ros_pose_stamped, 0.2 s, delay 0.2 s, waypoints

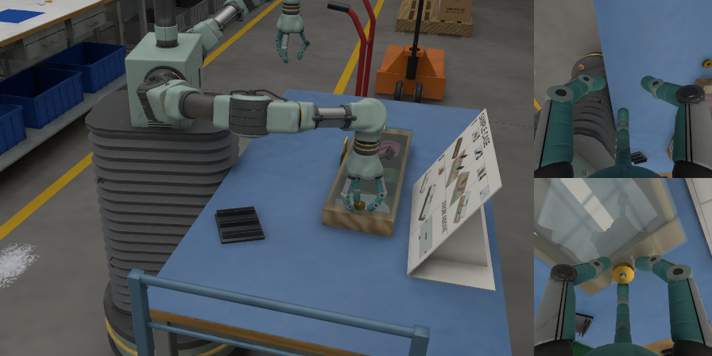R 578 -385 75, 0 0 -100, 17 -99 0, 38, tips 0 -27 147, 24 13 147, -23 13 146. L 377 319 229, 0 0 -100, 97 24 0, 55, tips 0 36 146, 31 -17 147, -31 -17 146. Base. Camera 405 -1612 831, -4 87 -49, 100 6 1
right_pose: {position: {x: 0.5780, y: -0.3854, z: 0.0745}, orientation: {x: 0.996, y: 0.086, z: 0.000, w: 0.001}}
right_gripper: {position: 0.0381}
right_thumb: {thumb_x: 0.0000, thumb_y: -0.0272, thumb_z: 0.1466}
right_index: {index_x: 0.0237, index_y: 0.0134, index_z: 0.1465}
right_middle: {middle_x: -0.0232, middle_y: 0.0133, middle_z: 0.1465}
left_pose: {position: {x: 0.3772, y: 0.3193, z: 0.2294}, orientation: {x: -0.617, y: -0.787, z: 0.001, w: 0.001}}
left_gripper: {position: 0.0548}
left_thumb: {thumb_x: 0.0000, thumb_y: 0.0356, thumb_z: 0.1464}
left_index: {index_x: 0.0305, index_y: -0.0175, index_z: 0.1468}
left_middle: {middle_x: -0.0308, middle_y: -0.0173, middle_z: 0.1464}
base: {forward: 0.0000, left: 0.0000, turn_left: 0.000}

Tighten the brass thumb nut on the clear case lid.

right_pose: {position: {x: 0.5783, y: -0.3855, z: 0.0745}, orientation: {x: 0.849, y: 0.528, z: -0.001, w: 0.001}}
right_gripper: {position: 0.0275}
right_thumb: {thumb_x: 0.0000, thumb_y: -0.0205, thumb_z: 0.1466}
right_index: {index_x: 0.0184, index_y: 0.0108, index_z: 0.1466}
right_middle: {middle_x: -0.0182, middle_y: 0.0107, middle_z: 0.1465}
left_pose: {position: {x: 0.3778, y: 0.3186, z: 0.2294}, orientation: {x: -0.616, y: -0.787, z: 0.005, w: 0.001}}
left_gripper: {position: 0.0549}
left_thumb: {thumb_x: 0.0000, thumb_y: 0.0360, thumb_z: 0.1470}
left_index: {index_x: 0.0312, index_y: -0.0180, index_z: 0.1460}
left_middle: {middle_x: -0.0310, middle_y: -0.0173, middle_z: 0.1463}
base: {forward: 0.0000, left: -0.0001, turn_left: 0.000}
